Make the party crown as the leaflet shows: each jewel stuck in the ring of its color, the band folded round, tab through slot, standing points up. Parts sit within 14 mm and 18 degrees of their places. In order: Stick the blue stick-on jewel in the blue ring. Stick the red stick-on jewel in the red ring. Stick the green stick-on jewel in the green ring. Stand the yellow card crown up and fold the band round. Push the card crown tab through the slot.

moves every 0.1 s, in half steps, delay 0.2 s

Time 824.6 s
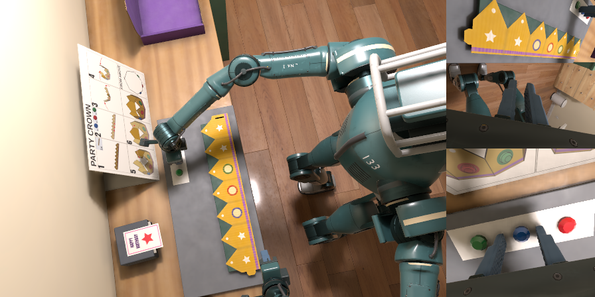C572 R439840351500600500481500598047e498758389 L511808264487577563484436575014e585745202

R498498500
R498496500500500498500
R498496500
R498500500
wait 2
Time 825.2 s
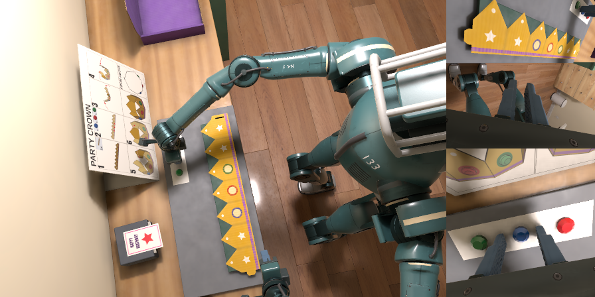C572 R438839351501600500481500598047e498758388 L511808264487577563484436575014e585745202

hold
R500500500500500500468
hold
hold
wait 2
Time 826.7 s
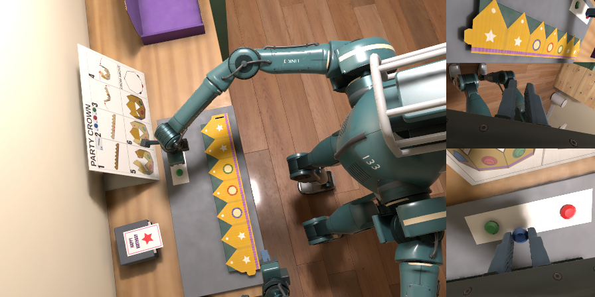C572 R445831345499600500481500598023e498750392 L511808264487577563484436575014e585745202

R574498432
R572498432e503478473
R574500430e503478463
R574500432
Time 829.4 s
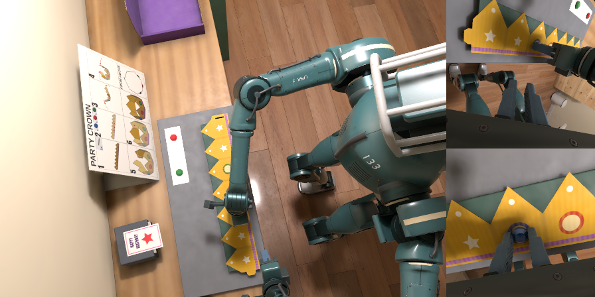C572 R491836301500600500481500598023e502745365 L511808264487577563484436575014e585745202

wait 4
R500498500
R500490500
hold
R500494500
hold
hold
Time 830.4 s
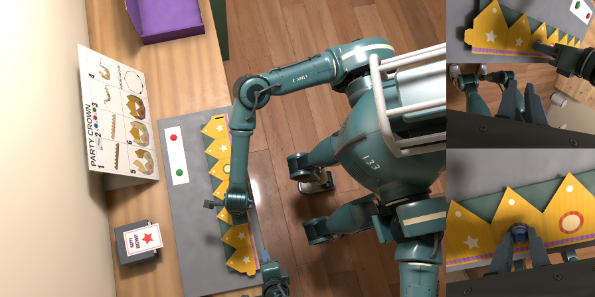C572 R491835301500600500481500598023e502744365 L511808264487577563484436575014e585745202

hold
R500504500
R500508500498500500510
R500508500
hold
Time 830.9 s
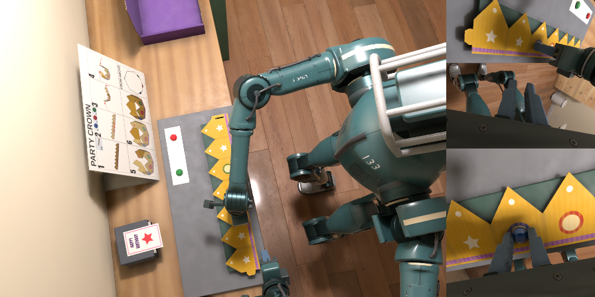C572 R491835301500600500481500598023e502744365 L511808264487577563484436575014e585745202

hold
R498496500502500500513
R490478499
R476460501
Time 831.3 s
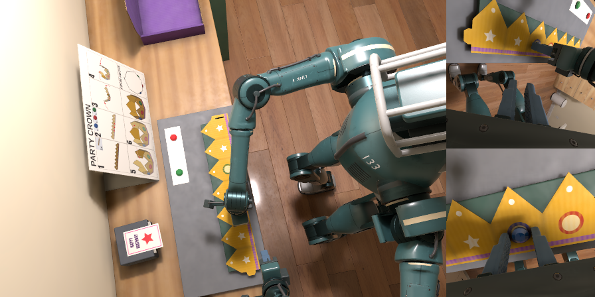C572 R491836301500600499481501598038e502745366 L511808264487577563484436575014e585745202

R456460518
R440472538
R434488563
R436496581
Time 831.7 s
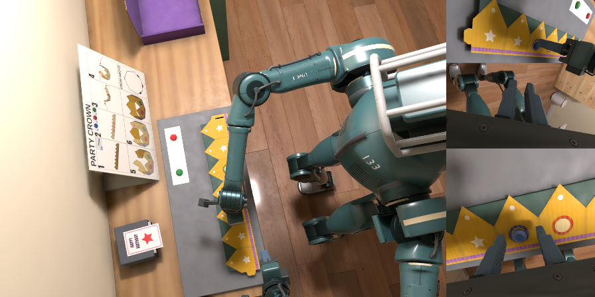C572 R484829303500600500481500598046e501742370 L511808264487577563484436575014e585745202

R437500591
R437500589e492498562
R437502589e496500559
R437500591e498502559
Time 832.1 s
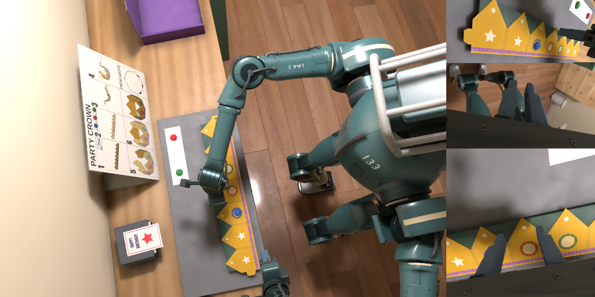C572 R471828320500600500481500598046e499742384 L511808264487577563484436575014e585745202

R437500591e499506555
R439500589
R437500589
R437500591
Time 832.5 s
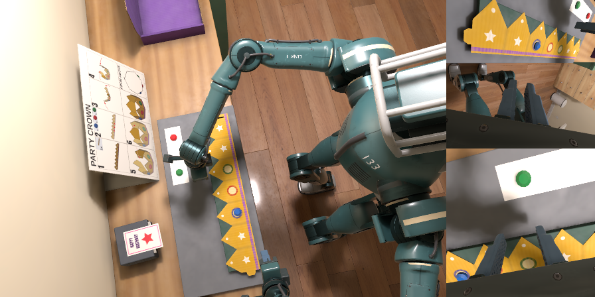C572 R458828339500600500481501598046e498743395 L511808264487577563484436575014e585745202

R439500589
R441504586
R449512571
R463524553
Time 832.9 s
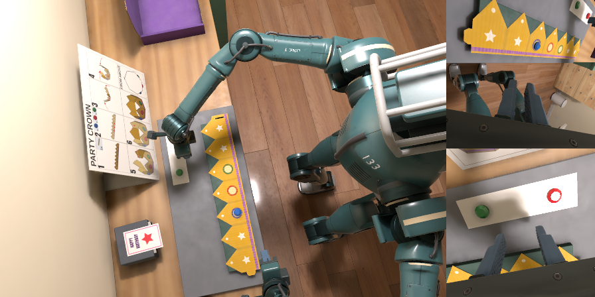C572 R445828357500600499481501598046e499747403 L511808264487577563484436575014e585745202

R480528531
R492526513
R498514500
R500506498
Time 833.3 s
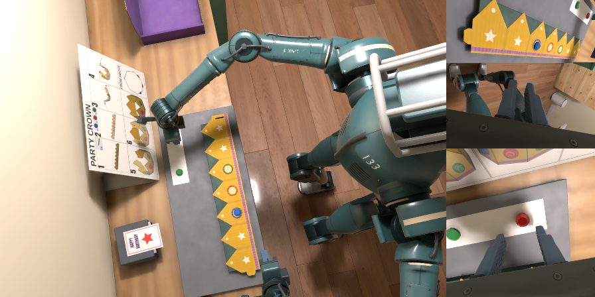C572 R438833367500600499481501598046e499752403 L511808264487577563484436575014e585745202

hold
hold
R490508499
R484518500
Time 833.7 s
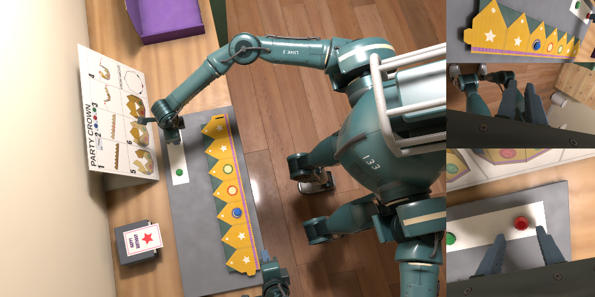C572 R438834367500600500481500598046e499753402 L511808264487577563484436575014e585745202

R488524500
R494520501
R498514500
R500510500
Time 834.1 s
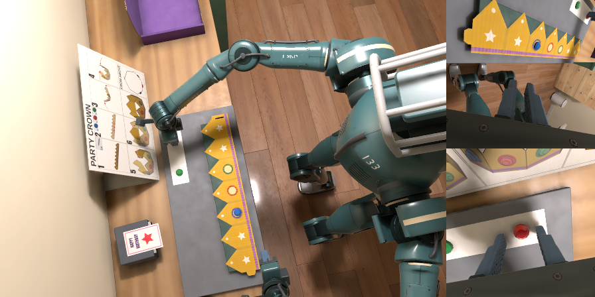C572 R435838367500600499481501598046e498757399 L511808264487577563484436575014e585745202

hold
hold
R500500500502500500468
hold
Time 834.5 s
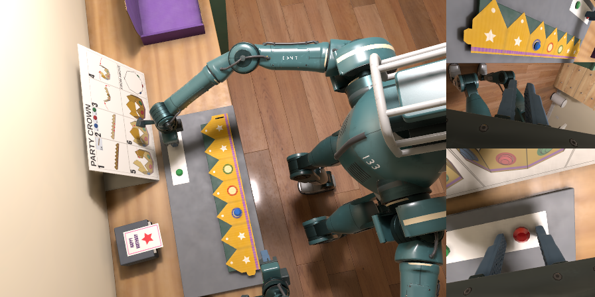C572 R435839367500600499481500598046e499758398 L511808264487577563484436575014e585745202

hold
hold
hold
hold
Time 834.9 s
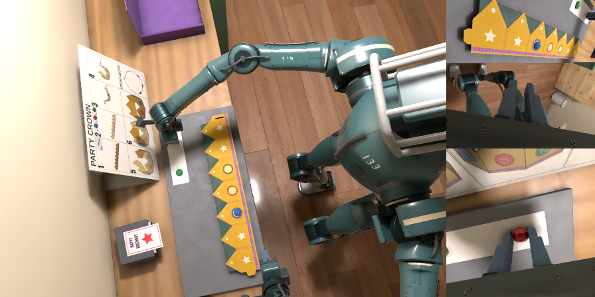C572 R435839368500600501481499598024e498758398 L511808265487577563484436575014e585745202

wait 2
R507476491
R514456484
R531452472498500500500e501450522 Le500502500
R549470457e502452516
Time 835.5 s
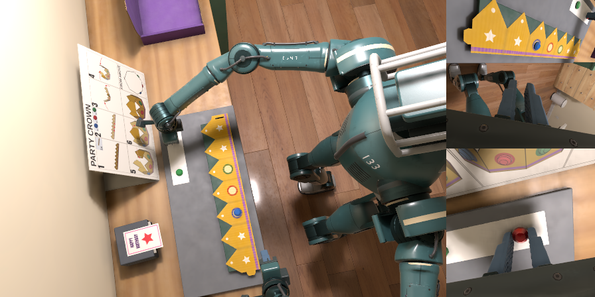C572 R436836366500600500480500598023e498754400 L511808264487577563484436575014e585745202

R561484446
R569492439
R570496434
R572498434
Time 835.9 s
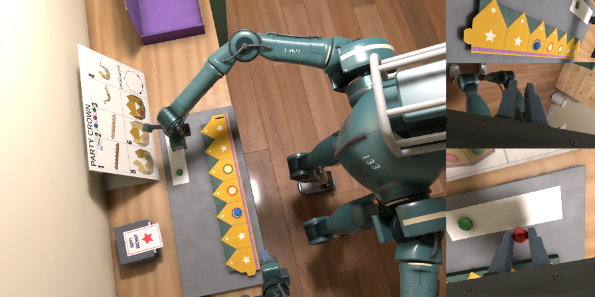C572 R447831357500600500481500598023e499745402 L511808264487577563484436575014e585746202

R574500432
R572500434
R572500434e500482468
R572498434e499484464
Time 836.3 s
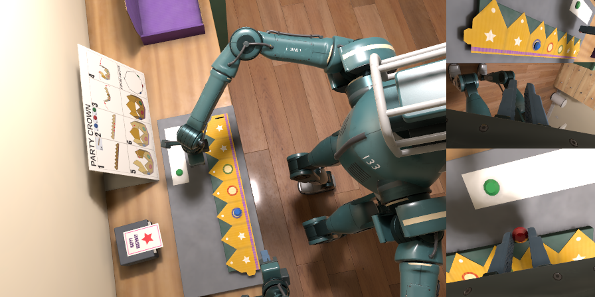C572 R462830343500600500481500598023e499741398 L511808264487577563484436575014e585746202

R572498434e501484460
R570500434e502486455
R563506441
R554508451
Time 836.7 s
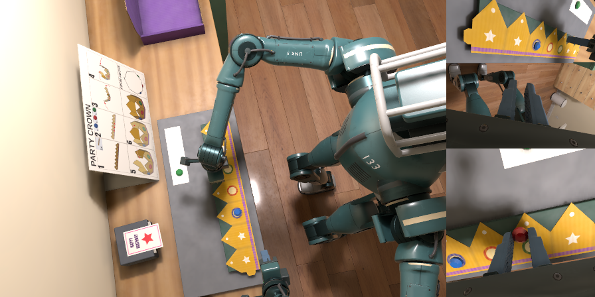C572 R477830329500600500481500598023e499738389 L511808264487577563484436575014e585746202

R538510467
R523510479
R509506491498500500500
hold
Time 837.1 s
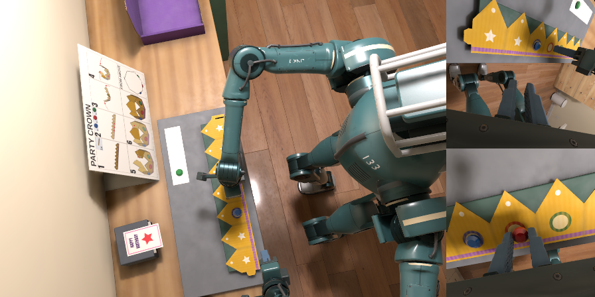C572 R487832320500600501481499598023e499739383 L511808264487577563484436575014e585746202

hold
hold
R498508498
R496518499
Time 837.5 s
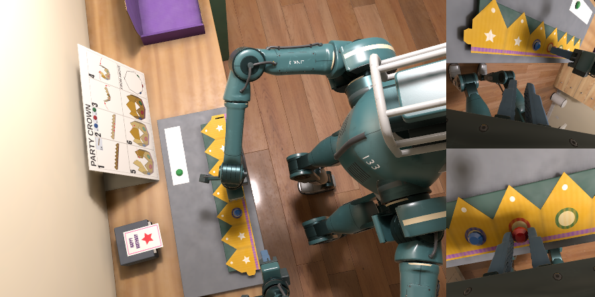C572 R488832319500600500481500598023e499739383 L511808264487577563484436575014e585746202

R498520498
R498516500
R500512500
R500510500
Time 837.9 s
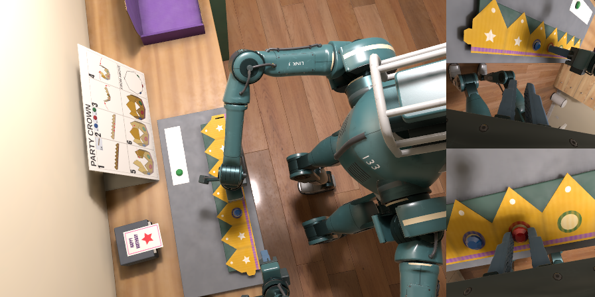C572 R487836319500600500481500598023e499741382 L511808264487577563484436575014e585746202

hold
hold
hold
hold
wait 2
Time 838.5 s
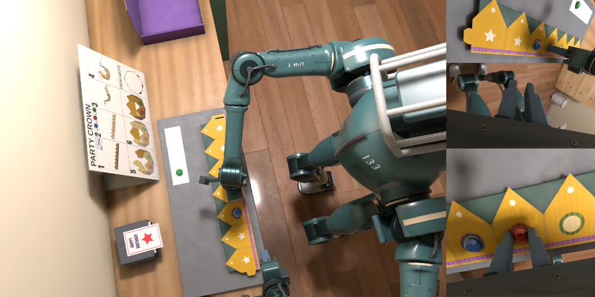C572 R487836319500600500481500598023e499741382 L511808264487577563484436575014e585746202

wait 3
R500498500
R500490500
R500488500
hold
hold
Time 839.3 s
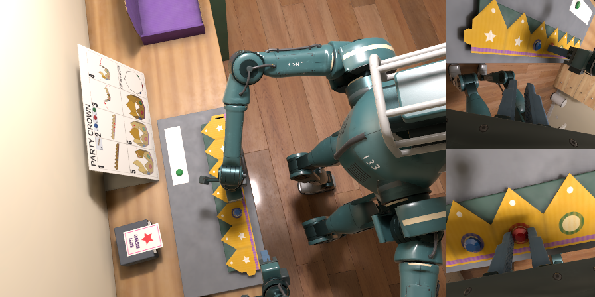C572 R487835319500600500481500598023e499741382 L511808264487577563484436575014e585746202

hold
R500504500
R500508500500500500510
R500508500
hold
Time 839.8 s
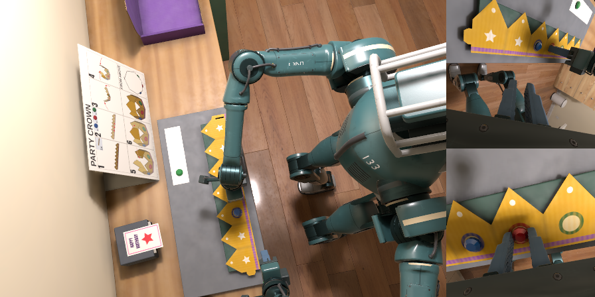C572 R487835319500600500481500598024e499741382 L511808264487577563484436575014e585746202

hold
R498496500500500500513
R490480499
R478462499
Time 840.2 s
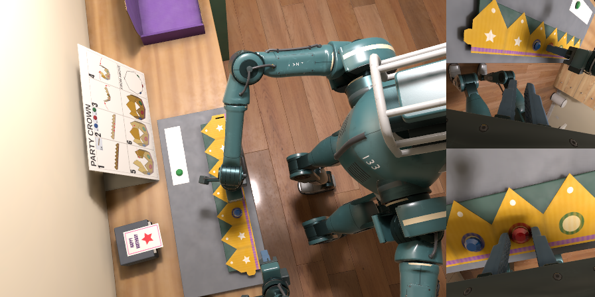C572 R487836319500600500481500598038e499741382 L511808264487577563484436575014e585746202

R454460504
R433472513
R417486525e497510508
R412496536
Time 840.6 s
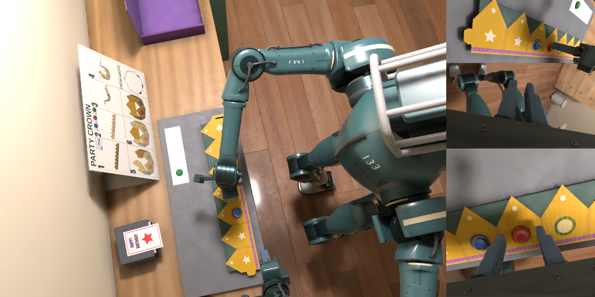C572 R480829320500600500480500598046e499740384 L511808264487577563484436575014e585746202

R411500542
R411500544
R411500544502500500500
R416504539
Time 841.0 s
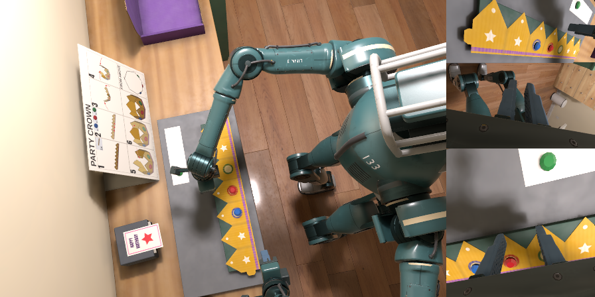C572 R462828327500600499480501598046e498744386 L511808264487577563484436575014e585746202

R433514531
R453524522
R473528512
R490524503
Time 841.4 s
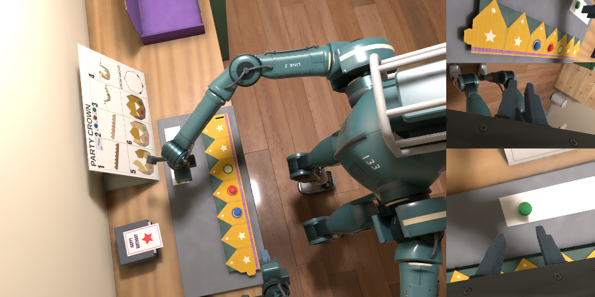C572 R446830335501600500480500598046e498752382 L511808264487577563484436575014e585746202

R500514500
hold
R500500500
hold
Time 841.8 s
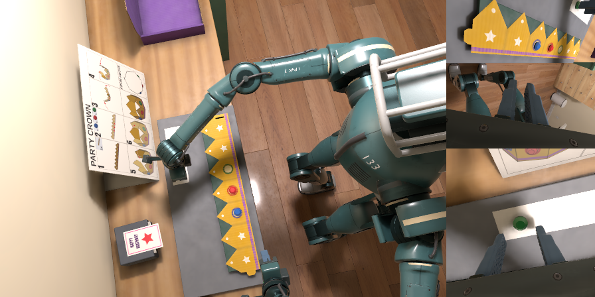C572 R444834336501600500480500598046e498755381 L511808264487577563484436575014e585746202

R498502500
R492510497
R487518496
R491522495
R498520498
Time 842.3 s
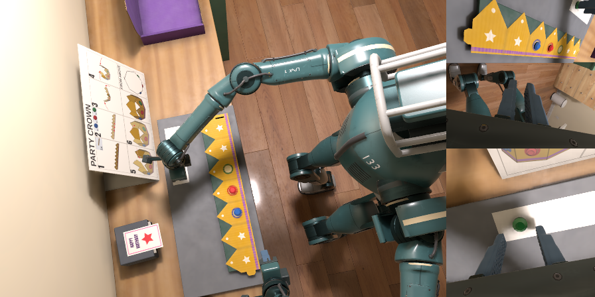C572 R443835335500600500480500598046e499757379 L511808264487577563484436575014e585746202

R500516500
R500510500
R500506500
hold
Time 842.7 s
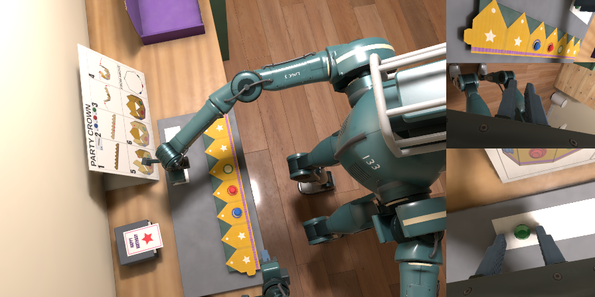C572 R442839335500600500480500598046e500760377 L511808264487577563484436575014e585746202

hold
R500500500500500500468
hold
hold
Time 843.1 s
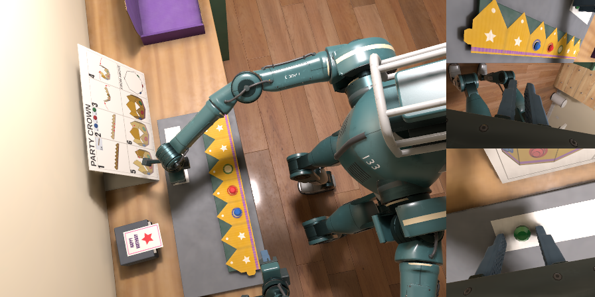C572 R442839335500600500480500598046e500760377 L511808264487577563484436575014e585746202

hold
hold
hold
hold
